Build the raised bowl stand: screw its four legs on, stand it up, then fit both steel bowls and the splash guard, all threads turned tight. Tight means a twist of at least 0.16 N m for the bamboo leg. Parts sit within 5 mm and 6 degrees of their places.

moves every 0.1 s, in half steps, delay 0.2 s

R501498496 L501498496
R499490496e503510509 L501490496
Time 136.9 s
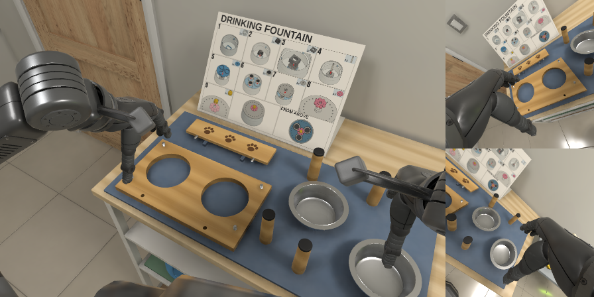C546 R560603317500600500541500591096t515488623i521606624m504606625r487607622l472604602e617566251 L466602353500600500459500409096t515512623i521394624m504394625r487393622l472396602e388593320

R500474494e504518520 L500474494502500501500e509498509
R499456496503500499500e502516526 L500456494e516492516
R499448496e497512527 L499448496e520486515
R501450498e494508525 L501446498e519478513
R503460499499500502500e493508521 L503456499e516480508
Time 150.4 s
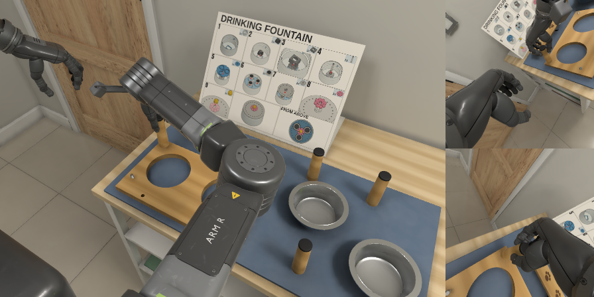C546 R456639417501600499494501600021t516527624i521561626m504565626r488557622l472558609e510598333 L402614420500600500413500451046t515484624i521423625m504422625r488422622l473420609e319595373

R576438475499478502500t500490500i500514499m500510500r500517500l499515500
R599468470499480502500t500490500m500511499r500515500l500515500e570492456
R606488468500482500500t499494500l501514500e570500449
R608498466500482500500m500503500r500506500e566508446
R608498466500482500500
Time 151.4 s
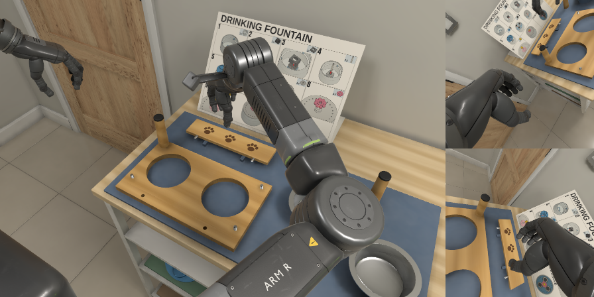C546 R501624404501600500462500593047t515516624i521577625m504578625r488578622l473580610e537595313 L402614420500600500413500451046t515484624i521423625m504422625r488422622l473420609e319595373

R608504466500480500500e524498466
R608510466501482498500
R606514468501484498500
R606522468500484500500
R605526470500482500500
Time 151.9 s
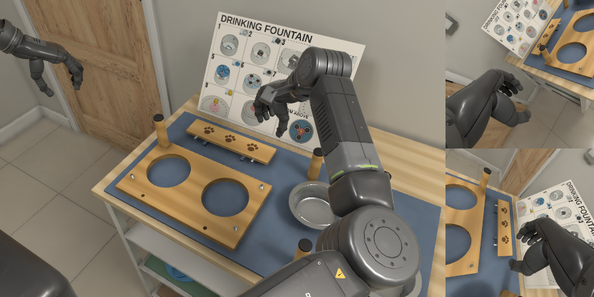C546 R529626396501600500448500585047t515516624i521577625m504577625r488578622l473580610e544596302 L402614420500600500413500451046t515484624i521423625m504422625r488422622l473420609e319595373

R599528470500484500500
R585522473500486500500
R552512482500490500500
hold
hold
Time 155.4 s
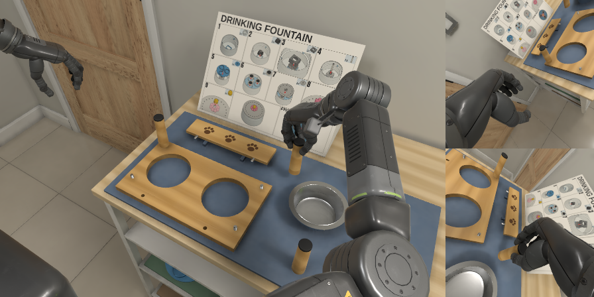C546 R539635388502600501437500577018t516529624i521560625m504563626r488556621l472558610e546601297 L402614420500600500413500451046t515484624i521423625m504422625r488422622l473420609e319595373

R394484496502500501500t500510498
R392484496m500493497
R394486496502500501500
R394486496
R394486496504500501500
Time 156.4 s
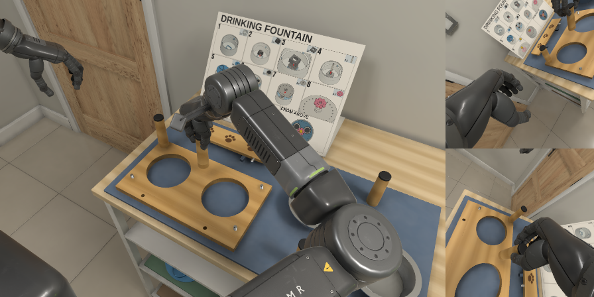C546 R482628388503600504436498577018t516529625i521560625m504563626r488556621l472558610e541600305 L402614420500600500413500451046t515484624i521423625m504422625r488422622l473420609e319595373

R396510497503500499500
R398514496503500499500
R398516496504500499500
R404516496e447502546
R422514495
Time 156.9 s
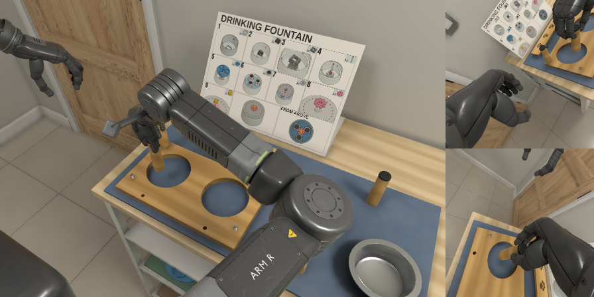C546 R455631388503600506436498577018t516529625i521560625m504563626r488556621l472558610e530601318 L402614420500600500413500451046t515484624i521423625m504422625r488422622l473420609e319595373

R442508497
R469504498
R491500497
R501498496
hold
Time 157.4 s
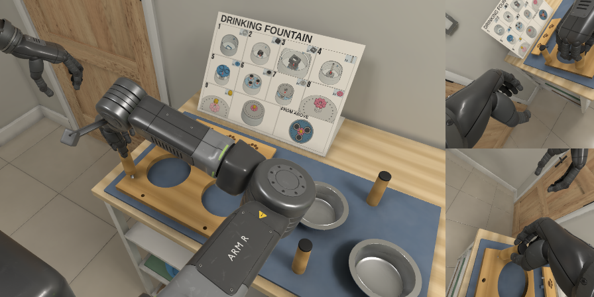C546 R439634388504600507437497577018t516529625i521560625m504563626r488556621l472558610e520602327 L402614420500600500413500451046t515484624i521423625m504422625r488422622l473420609e319595373

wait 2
R501500498
R501502496
R501508496
R501512496
R501514498
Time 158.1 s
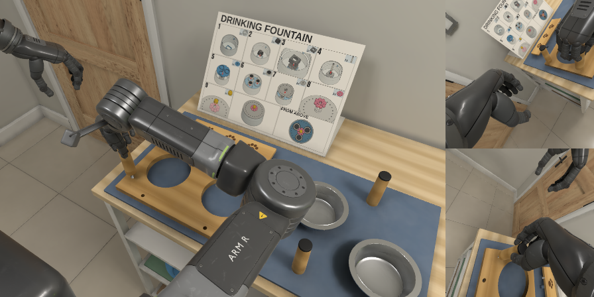C546 R439634387503600507436497577018t516529625i521560625m504563626r488556621l472558610e520602327 L402614420500600500413500451046t515484624i521423625m504422625r488422622l473420609e319595373

R501512498502504501500
R499506497502530501500t499509497i500497499m501492497
R498500499501558498500
R497496501501574498500
R499496502500576500500t500511497m500491496
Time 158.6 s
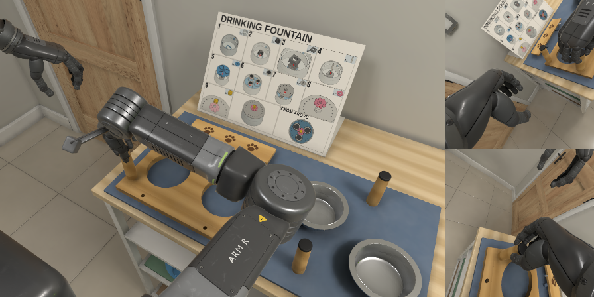C546 R439638387504600507443496582018t515529624i521560625m504563626r488556621l472558610e520604326 L402614420500600500413500451046t515484624i521423625m504422625r488422622l473420609e319595373

R502496501500576500500t501513497i499497499e448488531
R502496501500572500500t501514497m501490496e448466531
R502496501503546499500t501513497i499496499m501490496
R501496498t500511497i500497499
R501496496500502500500t501512496
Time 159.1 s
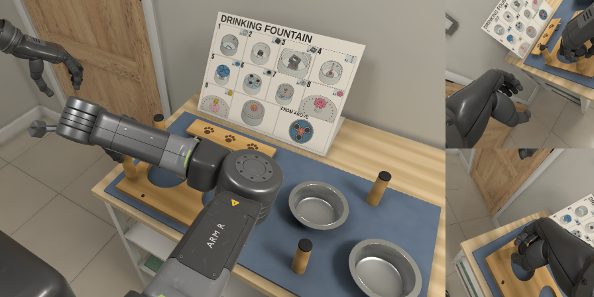C546 R439638388507600503505497600017t515529624i521559625m504563626r488556621l472558610e508602333 L402614420500600500413500451046t515484624i521423625m504422625r488422622l473420609e319595373

R501496496t501511497
Rt501512497
Rt500509498m500493497e499490504
Rt500503499i500499500m500498499
Rt500499500i500501500m500501500r500501500l500501500e499482504
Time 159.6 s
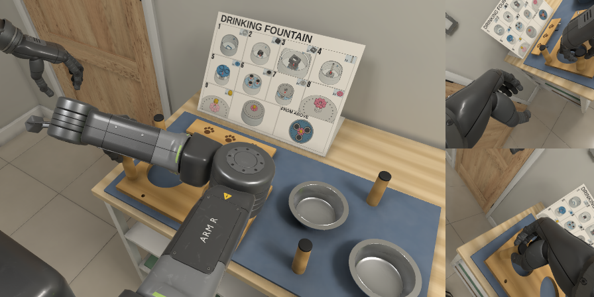C546 R439638388508600503513496599017t515529624i521559625m504563626r488556621l472558610e506600334 L402614420500600500413500451046t515484624i521423625m504422625r488422622l473420609e319595373

R501494498t500499500i500502500m500501500r500502500l500502500
R504486495500498500500t500498500i500502500m500502500r500503500l500503500
R512452489499490502500t500498500i500503500m500502500r500503500l500503500
R527426482497482501500t500494499i500507500m500506499r500508500l500507500
R551432468497474501500t500490500i500514500m500511499r500514500l500513500
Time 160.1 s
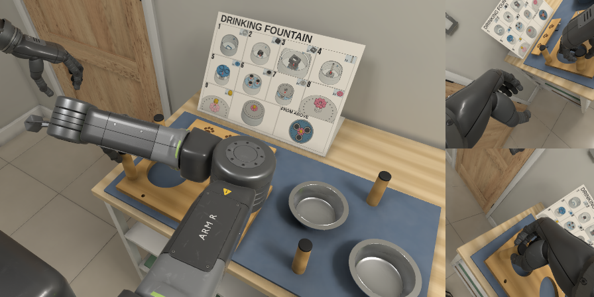C546 R439637388508600503512496599021t515527624i521561625m504565626r488558621l472560610e507597335 L402614420500600500413500451046t515484624i521423625m504422625r488422622l473420609e319595373

R571458456497470501500t500491500m500510499l499516500e584484450
R587482447499472502500r500511500l501512500e599498432
R594492441499474502500r500507500
R594500439497476501500l501502499
R594498441497476501500
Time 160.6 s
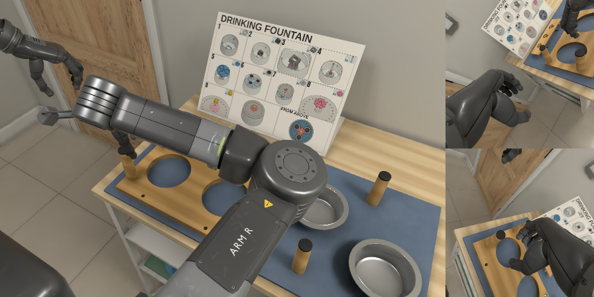C546 R453624380506600503491497600045t515517624i521577625m504577625r488573621l471578610e525592324 L402614420500600500413500451046t515484624i521423625m504422625r488422622l473420609e319595373

R594498441497476501500
R596500439497474501500
R596498439497474501500
R596498439497476501500e547500377
R596498441497476501500e537496377
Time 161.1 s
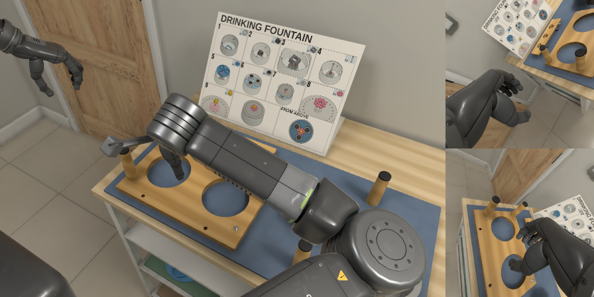C546 R478624365504600503469499595046t515516624i521577625m504577625r487577621l472580609e547596297 L402614420500600500413500451046t515484624i521423625m504422625r488422622l473420609e319595373

R596500441497474501500
R596504441497474501500
R596508439497474501500
R596512441497474501500
R593516442498474499500
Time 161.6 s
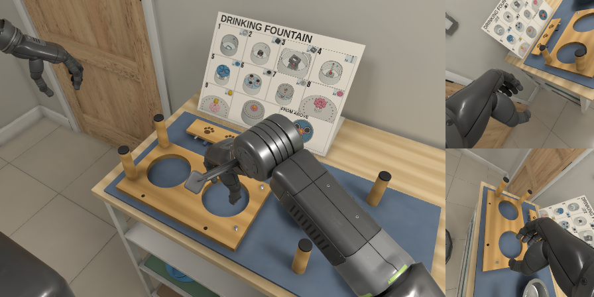C546 R502625349502600502448500586046t515516624i521577625m504577625r487577621l472580609e556597265 L402614420500600500413500451046t515484624i521423625m504422625r488422622l473420609e319595373

R593522442498476499500
R590524444497476501500
R587522447497476501500
R576518456500478500500
R542510474
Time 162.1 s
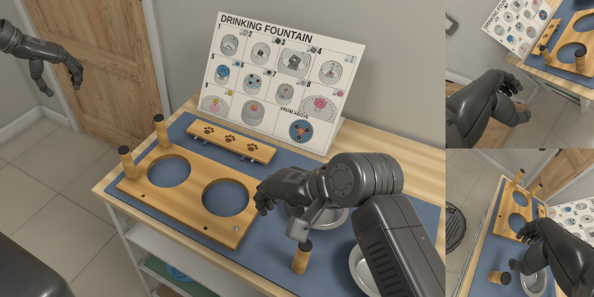C546 R526630334501600501431500572046t515516624i521577625m504577625r487577621l472580609e554596244 L402614420500600500413500451046t515484624i521423625m504422625r488422622l473420609e319595373

R516504491
hold
R498498499498500499500
hold
hold
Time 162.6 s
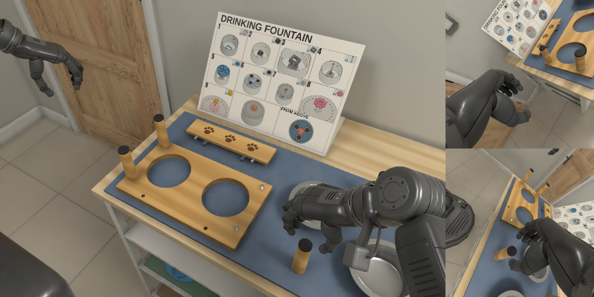C546 R537632328501600501424500565046t515516624i521577625m504577625r487577621l472580609e553595239 L402614420500600500413500451046t515484624i521423625m504422625r488422622l473420609e319595373

R500522500
R500544500t500503500i500498500m500498500r500497500l500496500
R500552500t500505500i500495500m500496500r500495500l500494500
R500544500500498500500t500505500m500496500r500495500l500494500
R500534500t500504500i500496500m500496500r500495500l500494500
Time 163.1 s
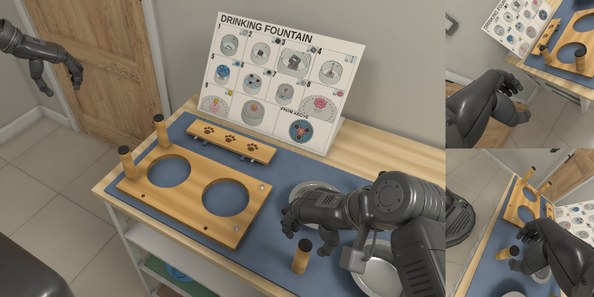C546 R537637328501600500424500565045t515517624i521577625m504577625r487577621l472579609e553596239 L402614420500600500413500451046t515484624i521423625m504422625r488422622l473420609e319595373

R500526500t500504500i500496500m500496500r500495500l500494500e500500500
R500514500i500496500m500496500r500495500l500495500e501494498
Rt500504500i500496500m500496500r500495500l500495500
Rt500504500i500496500m500496500r500495500l500495500
Rt500504500i500496500m500496500r500495500l500495500
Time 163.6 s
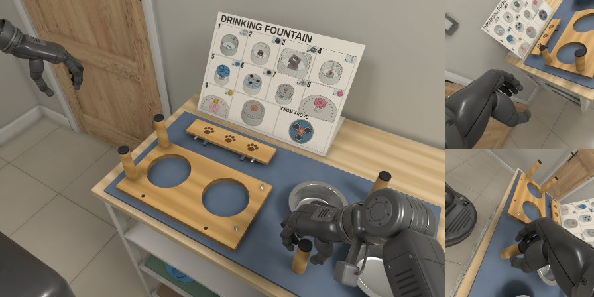C546 R537645328501600500424501565032t515523624i521570625m504570625r488568622l472569609e553597239 L402614420500600500413500451046t515484624i521423625m504422625r488422622l473420609e319595373

Rt499504500i500496500m500496500r500495500l500495500
Rt499504500i500496500m500496500r500495500l500495500
Rt500504500i500496500m500496500r500495500l500495500
Rt500502500i500499500m501500500r500499500l501500500
R500490500t501508498i499497499m501499499
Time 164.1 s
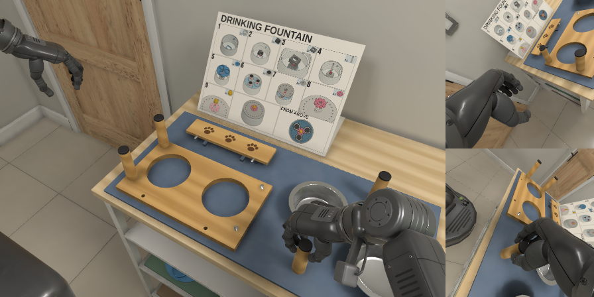C546 R537645328501600500424500565021t515528625i521564625m504565625r488561622l472561609e553597239 L402614420500600500413500451046t515484624i521423625m504422625r488422622l473420609e319595373

R500478500t501513496i499495498m500498499
R500460500t501515496i499493498m500496499l500501500
R498450499t501508498i500495499m500497499
R498462499i500494498
Rt500507498
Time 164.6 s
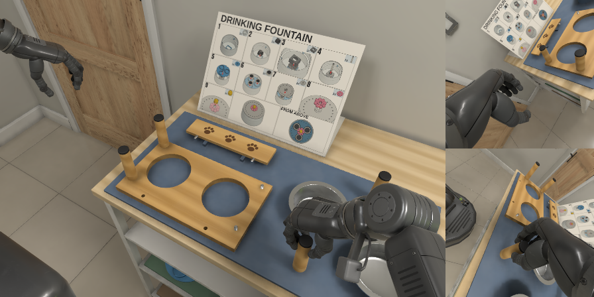C546 R537641328501600500424500565019t515531624i521564625m504565625r487559622l473561609e553596239 L402614420500600500413500451046t515484624i521423625m504422625r488422622l473420609e319595373

hold
hold
hold
R487494540
R475490582
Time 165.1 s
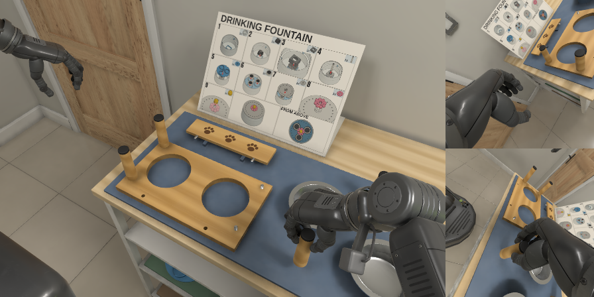C546 R537637328501600500424501565019t515530624i521563625m504565625r487560622l473561609e553596239 L402614420500600500413500451046t515484624i521423625m504422625r488422622l473420609e319595373

R466488609503500499500
R465488611
R464488608
R465488606503500499500t501510497m500496498e491504609
R465490604t501512496i499494498e484498604
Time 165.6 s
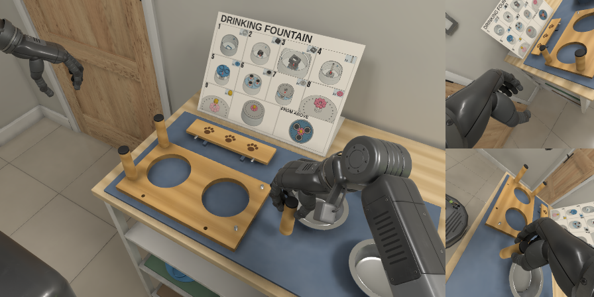C546 R531635348501600501424500565019t515530624i521563625m504565625r488560622l473561609e555600259 L402614420500600500413500451046t515484624i521423625m504422625r488422622l473420609e319595373

R469492599505500497500
R474504578t501512497i500492498m500495499r500499500
R483516551i500492498
R492514523
Rt500508498i499495499m501496499
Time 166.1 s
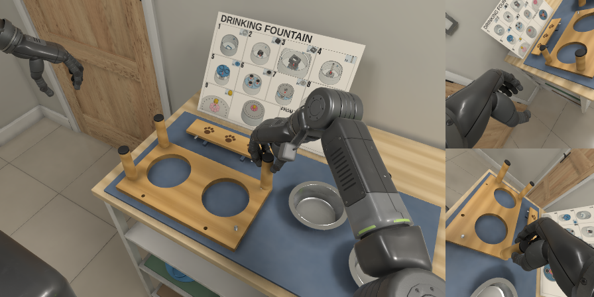C546 R522634374502600502424500565019t515531624i521564625m503565625r488559622l473561609e551601285 L402614420500600500413500451046t515484624i521423625m504422625r488422622l473420609e319595373

R501498496
hold
R501500498m500496498
R503504497501500503500
R504508495501500504500
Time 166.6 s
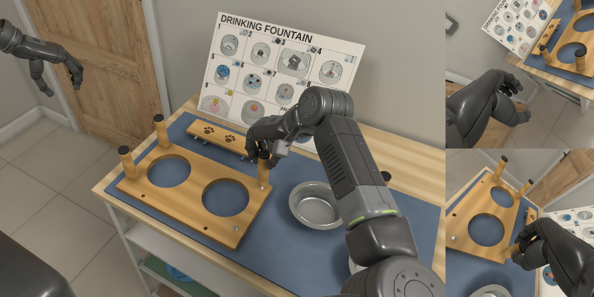C546 R521636378502600503424500565019t515530624i521564625m504565626r488559622l473561609e550602288 L402614420500600500413500451046t515484624i521423625m504422625r488422622l473420609e319595373

R504512495
R501514496
R501514496
R501512496500506500500
R501506498500538500500
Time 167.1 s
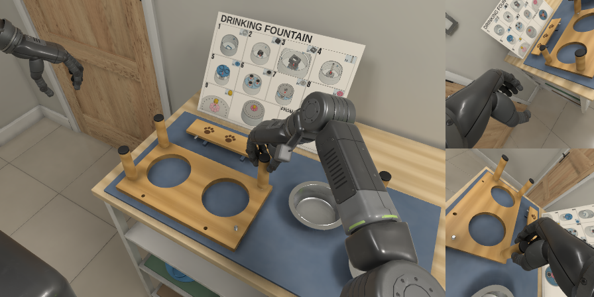C546 R522638377500600503424498565019t515530624i521564625m503565625r488559622l473561609e550604287 L402614420500600500413500451046t515484624i521423625m504422625r488422622l473420609e319595373

R499500497500574500500
R499500497500592500500t501510497i500494498
R498500499500592500500t501511497i500493498m501495498e504504480
R498500499500584500500t502512497i500492498m501494498e494528500
R500500500502552501500
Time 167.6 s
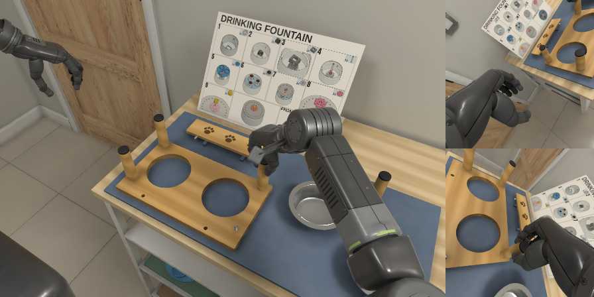C546 R521640377501600502457498590019t514531624i521564625m503565625r488559622l473561609e552603281 L402614420500600500413500451046t515484624i521423625m504422625r488422622l473420609e319595373

hold
R501500498500504500500i499493498
hold
hold
R501498496t502509498i500495499m500496499
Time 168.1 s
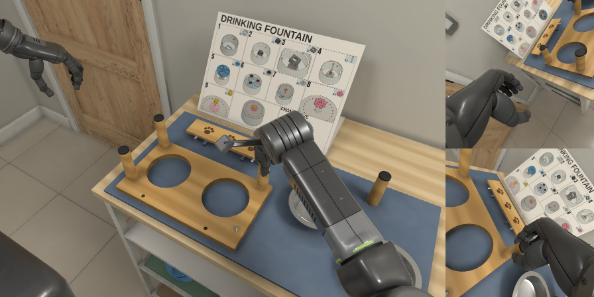C546 R521640378502600502496498600019t514530624i522563625m504565625r488559622l473561609e551607281 L402614420500600500413500451046t515484624i521423625m504422625r488422622l473420609e319595373

Rt500503500i500499500m500499500
Rt500499500i500501500m500501500r500501500l500501500
R501490496t500498500i500501500m500501500r500502500l500502500
R503454497498498499500t500498500i500502500m500502500r500503500l500503500
R511416497498496499500t500497500i500502500m500502500r500503500l500503500
R538410494500494500500t500494500i500506500m500506500r500508500l500508500
R569434489499494502500t501489500i499512499m500511500r500512500l500513501
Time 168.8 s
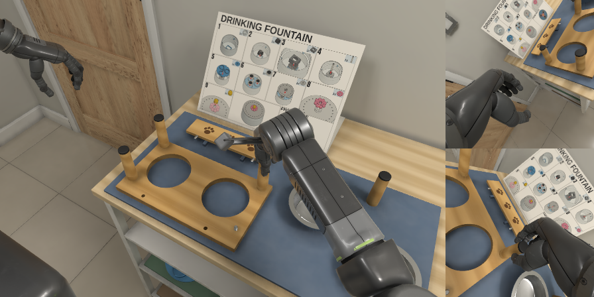C546 R522637377502600502495499600023t514528624i522566626m504567626r488560622l473563609e551606281 L402614420500600500413500451046t515484624i521423625m504422625r488422622l473420609e319595373

R596470485499494502500i499510500m500508500l500513500
R606500485499494502500r500510500l500509500
R613518485499494502500i500501500
R610518486t500499500
R613518485500496500500t500499500
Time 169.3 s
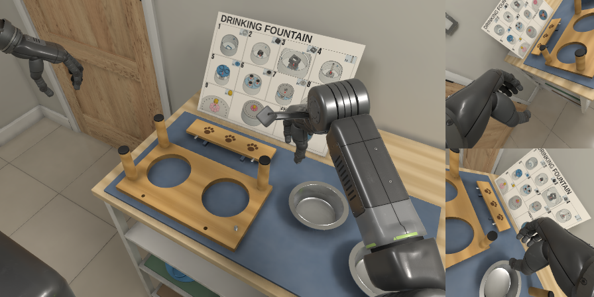C546 R540624375501600501490499600045t515518624i521577626m504577626r487574622l473578609e553600278 L402614420500600500413500451046t515484624i521423625m504422625r488422622l473420609e319595373

R611518484500496500500
R609520484498494499500
R608518485
R603514488500496500500
R592514489500496500500
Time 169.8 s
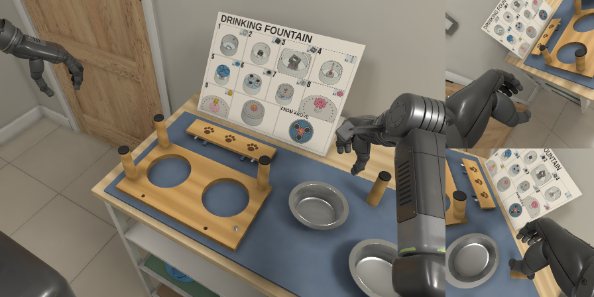C546 R569629372500600500486500599046t515516624i521577625m504577626r487578622l472580609e553601277 L402614420500600500413500451046t515484624i521423625m504422625r488422622l473420609e319595373

R556506491
R521502494
hold
R499498497501500498500
R501502498
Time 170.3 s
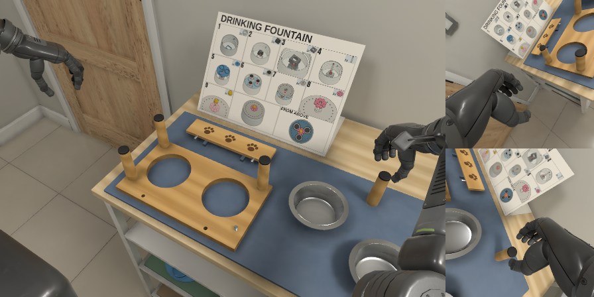C546 R587633370499600500483500599046t515516624i521577625m504577626r487578622l472580609e552599284 L402614420500600500413500451046t515484624i521423625m504422625r488422622l473420609e319594373

R501522498e502504494
R499542497t500503500i500497500m500497500r500497500l500499500
R499548496t500505500i500495500m500494500r500495500l500496500
R499540497t500505500i500495500r500495500
R501532498t500504500i500495500m500494500r500495500l500496500
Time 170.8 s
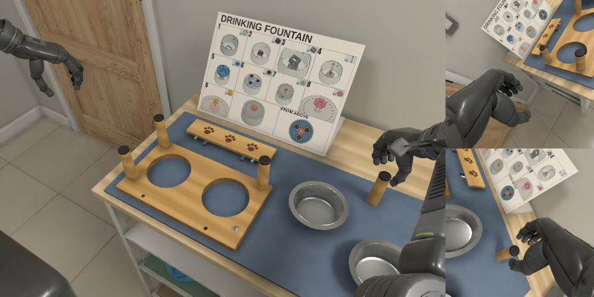C546 R587637370500600500483500599045t515517624i521577625m504577626r487577622l472580609e552600283 L402614420500600500413500451046t515484624i521423625m504422625r488422622l473420609e319595373

R499524497501500498500t500504500i500495500m500494500r500495500l500496500
R499514497t500504500i500495500m500494500r500495500l500496500
Rt500504500i500495500m500494500r500495500l500496500
Rt500504500i500495500m500494500r500495500l500495500
Rt500504500i500495500m500494500r500495500l500495500
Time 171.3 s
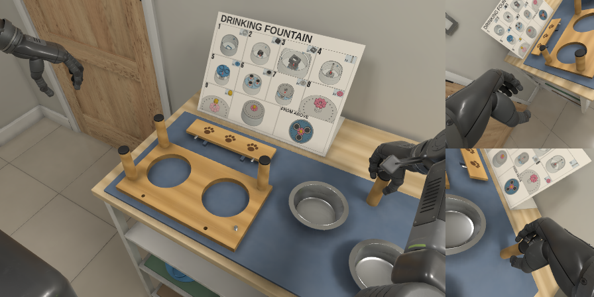C546 R587645369501600500483500599029t515524624i521568625m504567626r487569622l472573609e552604282 L402614420500600500413500451046t515484624i521423625m504422625r488422622l473420609e319595373

Rt500505500i500495500m500494500r500495500l500495500
Rt499500500i500494500m500499499r500495500l500494500
Rt500504499i500498500m500498499r500493500l500492500
R501496498t501511497i500497498m500496498l500492500
R501488498t501514497i500497498
